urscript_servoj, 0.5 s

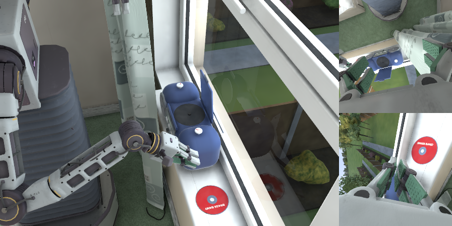R joints -12 38 15 125 27 -62 -69, 573 -450 197, 79 -10 -60, -59 10 -80, 8. L joints 130 24 -94 97 -52 98 -106, 430 -4 529, 0 0 -100, 0 100 0, 112. Torso joints 336. Camera 339 -1112 1101, 16 69 -70, 97 -24 -1
servoj([-0.2152, 0.6665, 0.2566, 2.1739, 0.4704, -1.0876, -1.2042]) # right
rq_move(237) # right
servoj([2.2766, 0.4198, -1.6431, 1.6973, -0.9042, 1.7023, -1.8416]) # left
rq_move(0) # left
set_torso([0.336])

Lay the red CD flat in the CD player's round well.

servoj([-0.1274, 0.6545, 0.1461, 1.8771, 0.4690, -0.9854, -1.2736]) # right
rq_move(255) # right
servoj([2.2764, 0.4213, -1.6436, 1.7002, -0.9047, 1.7011, -1.8408]) # left
